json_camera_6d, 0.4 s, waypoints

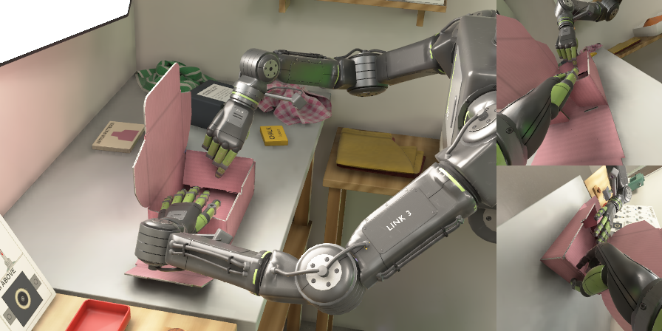R -54 3 1639, -35 74 58, -23 53 -81, 11, tips 15 29 124, 16 67 125, 7 44 71, -10 41 63, -22 40 57. L -94 144 1488, 16 56 82, -6 83 -56, 28, tips 54 -104 75, 26 -141 100, 4 -153 102, -18 -145 97, -40 -123 84. Base. Camera 856, 3 -87 -48
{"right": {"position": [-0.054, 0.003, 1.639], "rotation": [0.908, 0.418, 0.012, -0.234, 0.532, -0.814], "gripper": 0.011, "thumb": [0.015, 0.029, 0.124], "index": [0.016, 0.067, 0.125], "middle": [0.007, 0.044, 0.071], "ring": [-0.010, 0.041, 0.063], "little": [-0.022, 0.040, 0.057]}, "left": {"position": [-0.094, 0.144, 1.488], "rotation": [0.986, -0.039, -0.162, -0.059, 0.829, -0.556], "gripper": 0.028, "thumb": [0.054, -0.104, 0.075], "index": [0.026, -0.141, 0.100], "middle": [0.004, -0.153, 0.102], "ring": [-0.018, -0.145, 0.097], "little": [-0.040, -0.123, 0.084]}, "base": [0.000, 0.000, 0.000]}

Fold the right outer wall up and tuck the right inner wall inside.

{"right": {"position": [-0.055, 0.002, 1.642], "rotation": [0.890, 0.453, -0.048, -0.226, 0.347, -0.910], "gripper": 0.001, "thumb": [0.015, 0.031, 0.123], "index": [0.016, 0.059, 0.124], "middle": [0.007, 0.044, 0.071], "ring": [-0.010, 0.041, 0.063], "little": [-0.021, 0.040, 0.057]}, "left": {"position": [-0.093, 0.150, 1.491], "rotation": [0.985, -0.052, -0.166, -0.051, 0.825, -0.563], "gripper": 0.028, "thumb": [0.051, -0.104, 0.075], "index": [0.027, -0.144, 0.096], "middle": [0.005, -0.153, 0.102], "ring": [-0.018, -0.145, 0.097], "little": [-0.040, -0.123, 0.085]}, "base": [0.000, 0.000, -0.001]}
